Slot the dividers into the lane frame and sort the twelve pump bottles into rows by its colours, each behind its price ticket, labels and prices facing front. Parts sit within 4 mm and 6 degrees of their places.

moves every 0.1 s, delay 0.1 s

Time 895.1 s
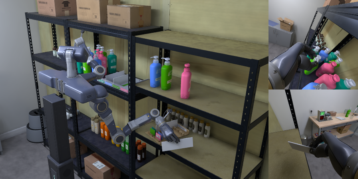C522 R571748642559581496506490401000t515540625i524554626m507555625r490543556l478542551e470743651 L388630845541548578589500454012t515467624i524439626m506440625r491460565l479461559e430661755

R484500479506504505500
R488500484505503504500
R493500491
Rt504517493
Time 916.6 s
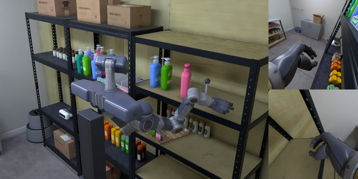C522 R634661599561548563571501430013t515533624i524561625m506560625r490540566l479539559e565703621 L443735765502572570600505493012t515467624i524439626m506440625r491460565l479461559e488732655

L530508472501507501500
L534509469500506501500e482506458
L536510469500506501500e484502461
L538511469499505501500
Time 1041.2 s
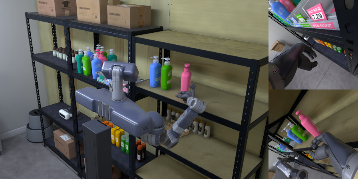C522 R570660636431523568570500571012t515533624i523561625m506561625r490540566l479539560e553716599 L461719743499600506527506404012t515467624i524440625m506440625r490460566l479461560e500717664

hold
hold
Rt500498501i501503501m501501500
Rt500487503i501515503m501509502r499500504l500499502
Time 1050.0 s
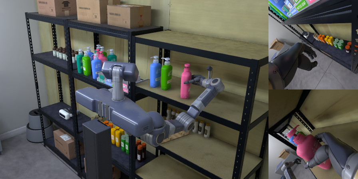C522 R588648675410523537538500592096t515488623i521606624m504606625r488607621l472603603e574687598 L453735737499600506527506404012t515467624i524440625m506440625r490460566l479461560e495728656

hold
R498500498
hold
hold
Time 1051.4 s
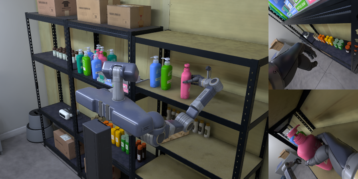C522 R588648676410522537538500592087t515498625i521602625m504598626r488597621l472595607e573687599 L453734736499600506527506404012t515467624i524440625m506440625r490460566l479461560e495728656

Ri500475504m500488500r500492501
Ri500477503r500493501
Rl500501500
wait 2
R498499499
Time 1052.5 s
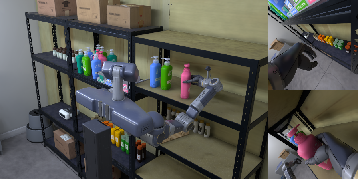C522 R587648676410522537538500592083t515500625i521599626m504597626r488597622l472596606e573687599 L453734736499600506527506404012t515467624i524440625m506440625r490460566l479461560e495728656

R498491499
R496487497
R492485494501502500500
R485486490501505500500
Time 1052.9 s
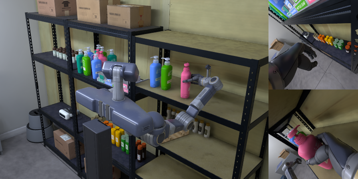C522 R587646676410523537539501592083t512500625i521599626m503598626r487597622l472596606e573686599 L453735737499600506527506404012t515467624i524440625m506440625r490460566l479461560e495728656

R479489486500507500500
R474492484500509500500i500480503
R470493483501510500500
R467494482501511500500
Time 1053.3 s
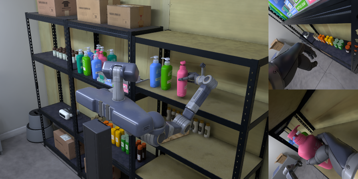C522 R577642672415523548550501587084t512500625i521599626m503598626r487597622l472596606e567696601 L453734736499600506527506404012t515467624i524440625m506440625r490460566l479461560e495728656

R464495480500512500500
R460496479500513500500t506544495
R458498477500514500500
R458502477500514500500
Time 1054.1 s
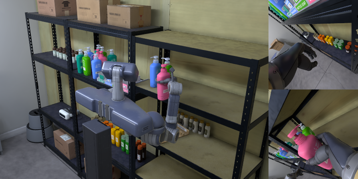C522 R545644658441523578580501560084t513500625i521600626m503598626r487597622l472596606e553711603 L453735737499600506527506404012t515467624i524440625m506440625r490460566l479461560e495728656

R484501490500505500500
R492500493
L500499498
hold
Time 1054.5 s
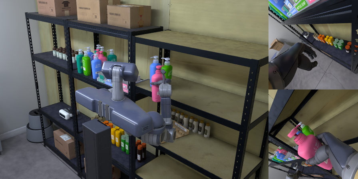C522 R539645655446523581584501555084t514500625i520600626m503597626r487597622l472596606e551711604 L453735737499600506527506404012t515467624i524440625m506440625r490460566l479461560e495728656

hold
hold
hold
hold
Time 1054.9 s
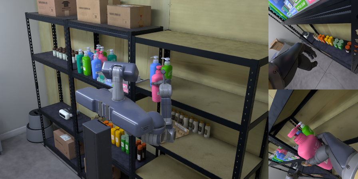C522 R539645655446523581583501555084t514500625i520600626m503597626r487597622l472596606e551711604 L453735737499600506527506404012t515467624i524440625m506440625r490460566l479461560e495728656

hold
R500498496
hold
hold
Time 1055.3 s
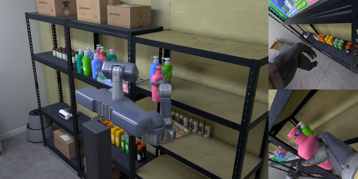C522 R539645655446523581583501555084t514500625i520600626m503597626r487597622l472596606e551711604 L453735737499600506527506404012t515467624i524440625m506440625r490460566l479461560e495728656

hold
B500501500
B500505500
B499510500
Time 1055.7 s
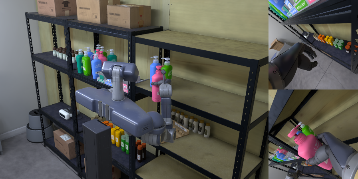C522 R539645655446523581583501555084t514500625i520600626m503597626r487597622l472596606e550711604 L453735737499600506527506404012t515467624i524440625m506440625r490460566l479461560e494728656

B499515500
B498520500
B498524501
B498529501
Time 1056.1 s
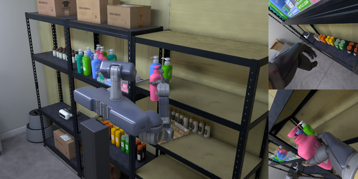C522 R534645660446523581583501555084t514500625i520600626m503597626r487597622l472596606e544711610 L448734742499600507527507404012t515467624i524440625m506440625r490460566l479461560e488728662

Rt505545495i500481503 B498533500
B497538500
R499498499 B496541501
B496545501
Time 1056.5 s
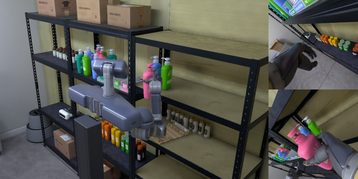C522 R523645671446523581583501556084t514500625i520600626m503597626r487597622l472596606e532711622 L436734753499600506527507404012t515467624i524440625m506440625r490460566l479461560e476728674

B496548500
B496552500
B496554501
B496556501
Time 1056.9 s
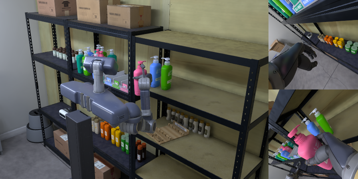C522 R506645686446523581583501556084t514500625i520600626m503597626r487597622l472596606e515711638 L420734768499600506527506404012t515467624i524440625m506440625r490460566l479461560e459728689

B495558501
R499498498 B495560500
B495561500
B495562501
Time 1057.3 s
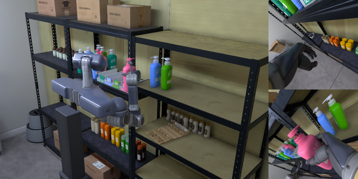C522 R487645705446523581583501556084t514500625i520600626m503597626r487597622l472596606e496711656 L400735786499600506527506404012t515467624i524440625m506440625r490460566l479461560e440728708

B495562501
B495562501
B495562501
B495561501
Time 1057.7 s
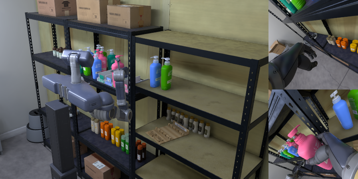C522 R466645725445523581583501556084t514500625i520600626m503597626r487597622l472596606e475711676 L379735806499600506528506404012t515467624i524440625m506440625r490460566l479461560e419728727

B496560501
B496558501
B495556500
B495553500
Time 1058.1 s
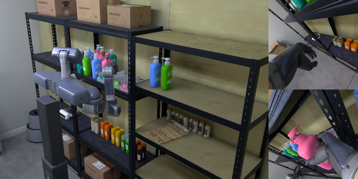C522 R446645744445523580583501556084t514500625i520600626m503597626r487597622l472596606e456711694 L359735824499600506528506404012t515467624i524440625m506440625r490460566l479461560e400728745

B496551501
B497548501
B497544500
B497540500
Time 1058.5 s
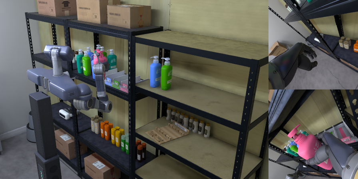C522 R429645759445523580583501556084t514500625i520600626m503597626r487597622l472596606e440711709 L342735839499600506528506404012t515467624i524440625m506440625r490460566l479461560e384728760

B497537501
B497533501
B497528500
Ri501482503m500488500r500493501 B498523500
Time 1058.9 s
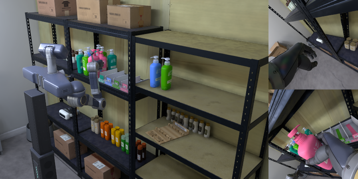C522 R418645770445523580583501556084t514500625i520600626m503597626r487597622l472596606e429711719 L331735850499600506528506404012t515467624i524440625m506440625r490460566l479461560e373728770

B499519500
B499514500
B499509500
hold
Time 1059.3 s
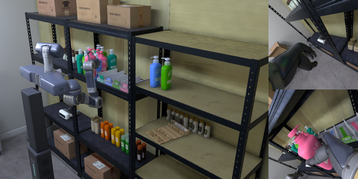C522 R412645775445523580583501556084t514500625i520600626m503598626r487597622l472596606e424711724 L325735856499600506528506404012t515467624i524440625m506440625r490460566l479461560e368728775

hold
hold
hold
hold
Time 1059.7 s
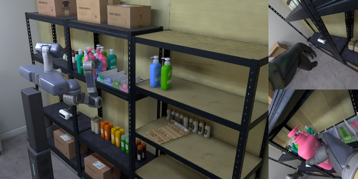C522 R412645775445523580583501556084t514500625i520600626m503598626r487597622l472596606e424711724 L325734855499600506528506404012t515467624i524440625m506440625r490460566l479461560e368728775

hold
R507497500500503500500
R519496500500507500500
R529496501501510500500
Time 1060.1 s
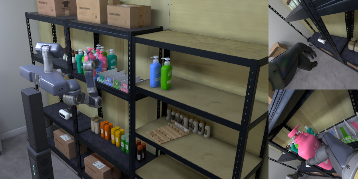C522 R414645776448523582584501554084t514500625i520600626m503598626r487597622l472596606e425710724 L324735856499600506528506404012t515467624i524440625m506440625r490460566l479461560e368728775

R536495502501513500500t504544494
R542494504500516500500
R545493505500517499500
R547493506501518499500
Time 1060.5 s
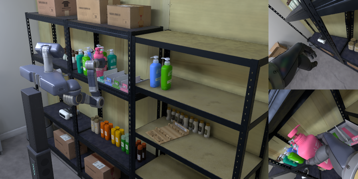C522 R432643779466523591594501535084t513500625i520600626m503598626r487597622l472596606e430709722 L325735856499600506528506404012t515467624i524440625m506440625r490460566l479461560e368728775

R547493505501518500500 L499499498
R547493504501518500500
R548492503501518500500
R548490501501518500500e514492496
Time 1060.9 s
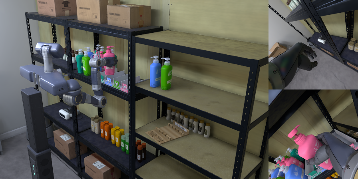C522 R455641782492522597600500508084t513500624i520600626m503598626r487597622l472596606e434707721 L325735856499600506528506404012t515467624i524440625m506440625r490460566l479461560e368728775

R548490498501519499500
R547491494500519499500
R545493493500518500500
R543496493501517500500
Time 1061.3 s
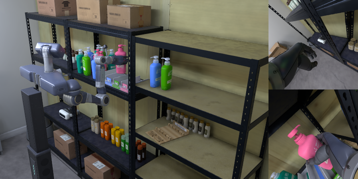C522 R478638782520522595598499480084t513500624i520600626m503598626r487597622l472596606e440703719 L325735856499600506528506404012t515467624i524440625m506440625r490460566l479461560e368728775

R540501494501517500500
R533508497501517500500
R526515500501517500500
R519525505500517500500
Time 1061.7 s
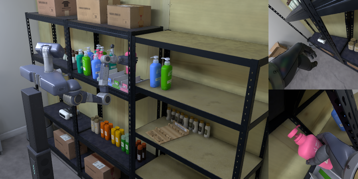C522 R497641780544521587589500455084t513500624i521600626m503598626r487597622l472596606e441703718 L325735855499600506528506404012t515467624i524440625m506440625r490460566l479461560e368728775

R513533508500517500500t506544495i501482503
R509536510500516500500e493511499
R507536511500515500500e494507500
R509529511501511500500
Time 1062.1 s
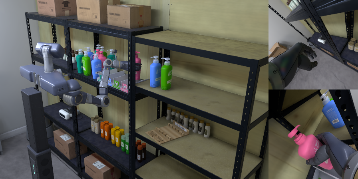C522 R504656784565521573575500434084t513500625i521600626m503598626r487597622l472596606e438708718 L325735856499600506528506404012t515467624i524440625m506440625r490460566l479461560e368728775

R511520511501506500500
R511512509500503500500
R509506507
R504501503
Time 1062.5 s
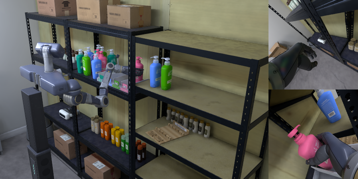C522 R510666790571521567569500427084t513500625i521600626m503598626r487597622l472596606e437707719 L325735856499600506528506404012t515467624i524440625m506440625r490460566l479461560e368728775

hold
hold
hold
R499498497
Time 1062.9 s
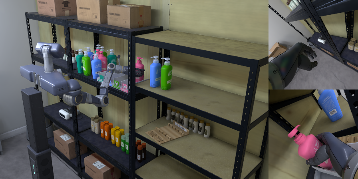C522 R510666791571521567569500428084t513500625i521600626m503598626r487597622l472596606e437707719 L325735855499600506528506404012t515467624i524440625m506440625r490460566l479461560e368728775

hold
R501499498
R504501501
R506503502
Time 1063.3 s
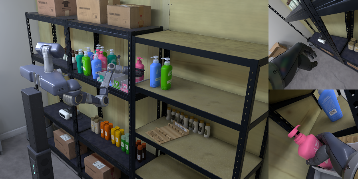C522 R511667791571521567569500428084t513500625i521600626m503598626r487597622l472596606e437706719 L325735856499600506528506404012t515467624i524440625m506440625r490460566l479461560e368728775

R505504502501500499500
R504504501
R502504500
R501503499
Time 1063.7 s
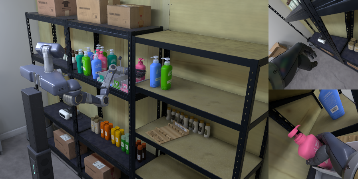C522 R514670793571520567569500427084t513500625i521600626m503598626r487597622l472596606e437706719 L325735856499600506528506404012t515467624i524440625m506440625r490460566l479461560e368728775

R499502498
R499501498i500483503m501487500
hold
hold
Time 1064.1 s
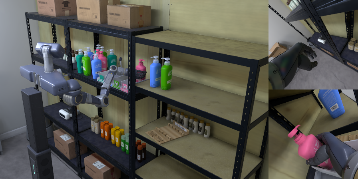C522 R514671793571520568569500428084t514500625i521600626m503598626r487597622l472596606e437707719 L325735855499600506528506404012t515467624i524440625m506440625r490460566l479461560e368728775

hold
Rt498496501i501512496m500513499r500510499l499510494
R499499497t497497501i501516494m500518497r499514497l499511494
Rt497503502i501517493m500518497r499517495
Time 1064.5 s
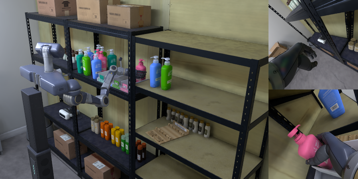C522 R514671794571520568569500428091t513499625i521606624m503602626r487601622l472601604e437707719 L325735856499600506528506404012t515467624i524440625m506440625r490460566l479461560e368728775

Rt497498498i501512494m500513497r499511497l499504498
R501503497t497491496i500501500m500502501r500504500
Rt496482491i500495503m500497502r500499502
R502502498t497481490i500492504m500494502r500497502
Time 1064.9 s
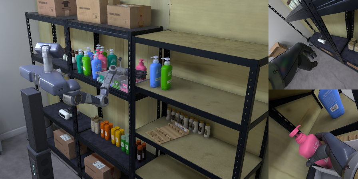C522 R513671793571520568569500428096t509492624i521618619m503617624r486615619l471608600e437707719 L324735855499600506528506404012t515467624i524440625m506440625r490460566l479461560e368728775

Rt498485492m500497501r501498501
Rm501499500
hold
hold
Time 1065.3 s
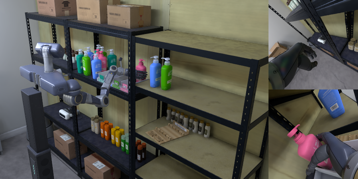C522 R514671793571520567569500428096t506475615i521610623m503613625r486613620l470608600e437707719 L325735855499600506528506404012t515467624i524440625m506440625r490460566l479461560e368728775

Ri500503499
R499499497i501505498
R496499494
R491500489i500501500
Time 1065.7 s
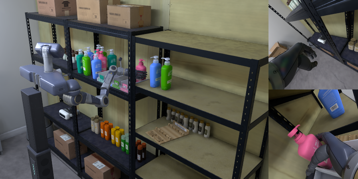C522 R513671793571520568569500428096t506474614i522613621m504613625r487613620l470608600e437708718 L325735855499600506528506404012t515467624i524440625m506440625r490460566l479461560e368728775

R487499484i500498501
R483498481
R478495480
R474492479500499499500
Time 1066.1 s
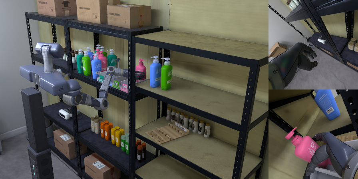C522 R507671787571520568569500428096t506474614i522612622m504613625r487613620l470608600e435714716 L325735855499600506528506404012t515467624i524440625m506440625r490460566l479461560e368728775

R469487478499497499500
R465483476499497499500
R462481474499496499500e496506497
R461480473499496499500e497504499
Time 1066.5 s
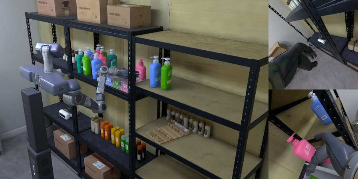C522 R492665777568520570572498431096t506474614i522612622m504613625r487613620l470608600e432719714 L325735855499600506528506404012t515467624i524440625m506440625r490460566l479461560e368728775

R462480470499495499500e496503501
R463481468500494499500e497501501
R467482464500494500500
R473483460500494500500
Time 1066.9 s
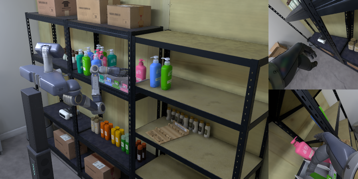C522 R475657765562520576578497437096t506474614i522612622m504613625r487613620l470608600e431720714 L325735855499600506528506404012t515467624i524440625m506440625r490460566l479461560e368728775

R483483458501494500500e498497504
R494483458500494500500e491496509
R505484461499494500500e494492510
R515485464499494500500e508487506
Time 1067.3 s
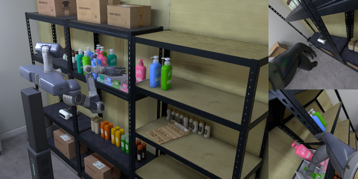C522 R469650747554520581584496445096t506474614i522612622m504613625r487613620l470608600e429717717 L325735855499600506528506404012t515467624i524440625m506440625r490460566l479461560e368728775

R527483466500491501500e522481501
R536481466500488501500
R540480467500485501500
R540480470501484501500
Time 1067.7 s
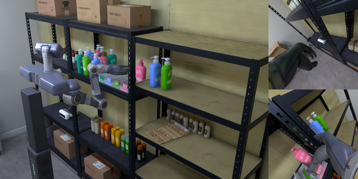C522 R481642733540521589591497459096t506474614i522612622m504613625r487613620l470608600e441706717 L325735856499600506528506404012t515467624i524440625m506440625r490460566l479461560e368728775

R538480473501485501500e533470487
R536482476501486501500e532473481
R531484480501487500500e526478481
R525487484501489500500e519481484
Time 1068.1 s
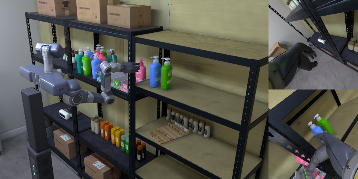C522 R497634722518521596598499482096t506474614i522612622m504613625r487613620l470608600e455693709 L325735855499600506528506404012t515467624i524440625m506440625r490460566l479461560e368728775

R519490488501492501500
R514493491501495501500
R507496495500497500500
hold
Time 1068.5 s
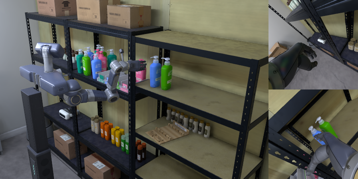C522 R505630718506520598600500494096t506474614i522612622m504613625r487613620l470608600e459687705 L325734855499600506528506404012t515467624i524440625m506440625r490460566l479461560e368728775

hold
hold
hold
hold
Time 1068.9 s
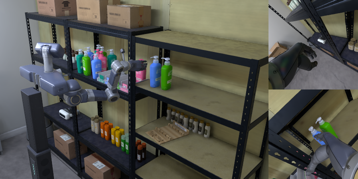C522 R505630718506520598600500494096t506474614i522612622m504613625r487613620l470608600e459687705 L325734855499600506528506404012t515467624i524440625m506440625r490460566l479461560e368728775

R499500500
hold
hold
hold
B500498500
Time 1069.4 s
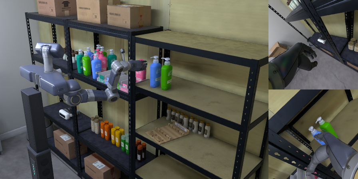C522 R505630718506520598600500494096t506474614i522612622m504613625r487613620l470608600e459687705 L325734855499600506528506404012t515467624i524440625m506440625r490460566l479461560e368728775

B500493500
B500486500
B500479500
B500472500
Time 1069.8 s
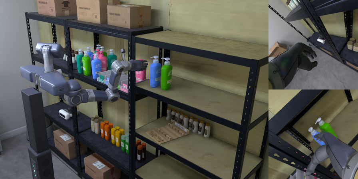C522 R508630715506521598600500494096t506474614i522612622m504613625r487613620l470608600e463687701 L328735852499600506528506404012t515467624i524440625m506440625r490460566l479461560e372728771

B500465499
B500459499
B500454500
B500449500
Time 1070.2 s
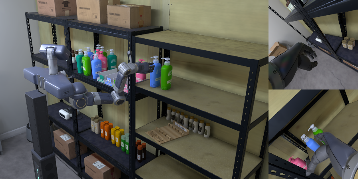C522 R521630701506520598600500494096t506474614i522612622m504613625r487613620l470608600e475687687 L341735838499600506528506404012t515467624i524440625m506440625r490460566l479461560e384728758

B500445500
B500442499
B500439499
B500437499
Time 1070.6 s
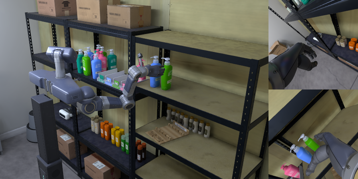C522 R538630682506520598600500494096t506474614i522612622m504613625r487613620l470608600e492687668 L359735819499600506528506404012t515467624i524440625m506440625r490460566l479461560e401728739

B500436500
B500436500
B499437499
B499438499
